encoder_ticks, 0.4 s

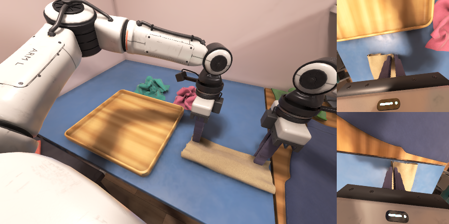R joints 100 20 -98 86 104 -89 -33, 467 -71 17, -9 -1 -100, -99 -12 9, 6. L joints 109 29 -111 96 111 -79 -22, 448 119 16, -9 -1 -100, 99 12 -9, 13. Torso joints 202. Base. Head 32 42. Camera 141 44 398, 63 39 -67, 53 -85 0
3182,2278,929,3023,3230,1038,1674,6,3291,2375,788,3138,3313,1144,1802,13,202,0,0,2048,2412,2526

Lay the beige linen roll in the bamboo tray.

3185,2280,930,3033,3222,1043,1681,21,3298,2375,787,3149,3302,1148,1815,18,202,0,0,2048,2414,2526
